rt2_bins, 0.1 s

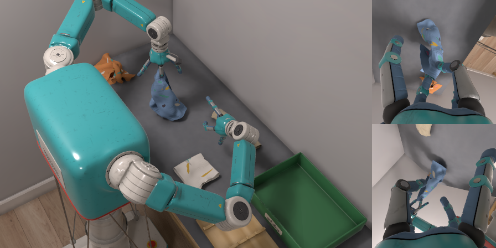R 472 -46 165, 2 86 -51, -100 2 0, 44, tips 0 -29 123, 95 0 110, 0 28 123, -92 0 112. L 405 213 235, 0 -1 -100, -44 -90 1, 0, tips 0 11 121, 75 0 121, 0 1 123, -83 0 119. Base. Camera -270 -937 1484, 37 53 -76, 83 -55 2

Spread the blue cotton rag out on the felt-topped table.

0 128 129 129 133 128 128 166 128 128 128 128 128 128 128 128 128 128 128 128 128 125 135 128 128 119 255 128 128 128 128 128 128 128 128 128 128 128 128 128 128 128
